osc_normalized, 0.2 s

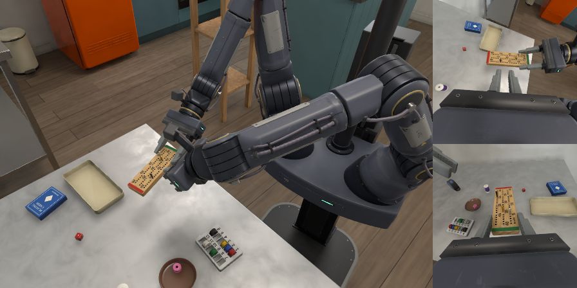R 419 -340 164, 85 8 -52, 6 -100 -4, 55. L 493 -239 245, -7 -73 -68, -99 -5 15, 15. Camera 819 145 799, -57 -44 -69, -62 78 0

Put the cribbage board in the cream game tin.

[0.082, -0.079, -0.033, -0.015, -0.009, -0.228, 0.19, 0.015, 0.222, 0.180, 0.000, 0.000, 0.000, 0.72]
